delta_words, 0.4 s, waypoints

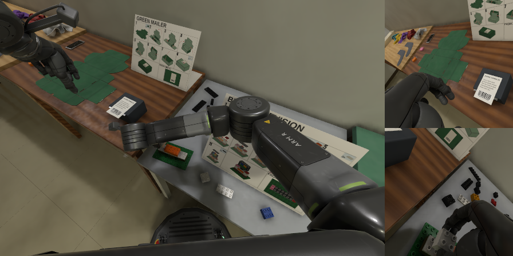R -127 552 328, 0 100 0, 38 0 93, 26, tips 15 26 124, 23 67 126, 6 66 126, -10 42 56, -22 41 51. L -328 272 352, 0 100 0, 45 0 -89, 45, tips 15 -17 124, 24 -77 126, 6 -76 125, -10 -40 67, -22 -39 60. Base. Camera 635, 0 81 58, 100 0 0

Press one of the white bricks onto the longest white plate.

R left 3 down 5 away 1 ccw 1 tipleft 1 close 15t503530489i498484495m499484494r500499501l501499501 L left 1 tipaway 0 open 1t500500500i500499500m500499501r500500500l500500500 B500500500
